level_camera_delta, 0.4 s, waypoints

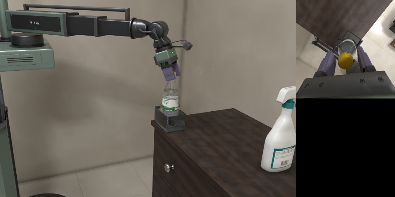R 104 285 1097, 34 93 -13, -36 0 -93, 53. Base. Camera 504, 1 33 94, 100 -3 0

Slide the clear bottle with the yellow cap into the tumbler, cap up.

R500500500500500500540 B500500500
